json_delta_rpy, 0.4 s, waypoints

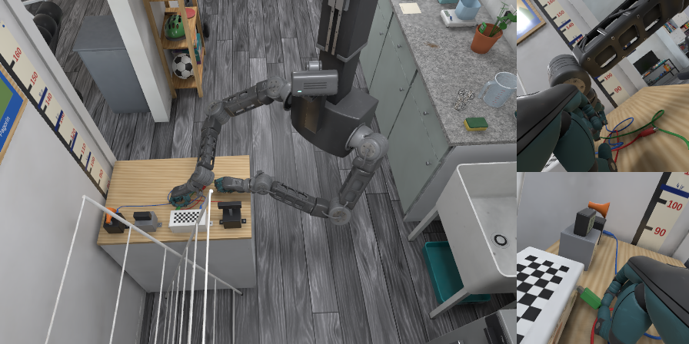R 660 -311 24, 31 9 -95, 61 -78 12, 0, tips 17 41 107, 18 56 109, 6 45 62, -10 44 55. L 483 -211 76, 40 -47 -78, -46 63 -62, 11, tips 18 -28 106, 17 -66 108, 6 -43 74, -10 -40 66. Base. Camera 975 535 1524, -39 -39 -83, -68 73 -2

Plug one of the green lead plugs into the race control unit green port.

{"right": {"position": {"x": -3.6, "y": -4.1, "z": -0.2}, "rotation": {"roll": 0.0, "pitch": -0.5, "yaw": 0.0}, "thumb": {"thumb_x": 5.6, "thumb_y": 27.4, "thumb_z": -24.1}, "index": {"index_x": 7.1, "index_y": -27.6, "index_z": -24.1}, "middle": {"middle_x": 0.0, "middle_y": 0.0, "middle_z": 0.1}, "ring": {"ring_x": 0.0, "ring_y": 0.0, "ring_z": 0.1}}, "left": {"position": {"x": 1.1, "y": 1.1, "z": 0.3}, "thumb": {"thumb_x": 0.4, "thumb_y": -0.2, "thumb_z": -0.2}, "index": {"index_x": 0.0, "index_y": -0.6, "index_z": -0.2}, "middle": {"middle_x": 0.0, "middle_y": -0.1, "middle_z": 0.2}, "ring": {"ring_x": 0.0, "ring_y": 0.0, "ring_z": 0.1}}, "base": {"forward": 0.1, "left": 0.1, "turn_left": 0.0}}
